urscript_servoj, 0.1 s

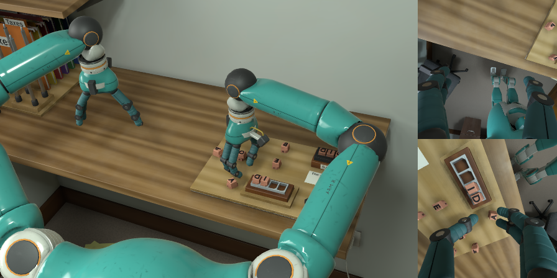R joints 125 57 -75 95 -71 96 102, 502 -96 971, -5 3 -100, -82 57 6, 32, tips 0 -25 145, 12 25 147, -12 23 146. L joints 154 74 -99 91 -57 101 -42, 489 224 1106, 0 0 -100, 0 -100 0, 126, tips 0 75 145, 12 -74 147, -12 -74 147. Torso joints 377. Camera -449 -288 1867, 74 21 -64, 20 -98 -9
servoj([2.1755, 0.9925, -1.3041, 1.6581, -1.2446, 1.6702, 1.7860]) # right
rq_move(191) # right
set_thumb([0.000, -0.025, 0.145]) # right
set_index([0.012, 0.025, 0.147]) # right
set_middle([-0.012, 0.023, 0.146]) # right
servoj([2.6948, 1.2951, -1.7355, 1.5956, -0.9942, 1.7609, -0.7336]) # left
rq_move(0) # left
set_thumb([0.000, 0.075, 0.145]) # left
set_index([0.012, -0.074, 0.147]) # left
set_middle([-0.012, -0.074, 0.147]) # left
set_torso([0.377])

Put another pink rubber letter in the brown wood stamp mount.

servoj([2.1537, 0.9517, -1.3019, 1.6928, -1.2940, 1.6166, 1.7592]) # right
rq_move(190) # right
servoj([2.6952, 1.2943, -1.7353, 1.5962, -0.9938, 1.7607, -0.7322]) # left
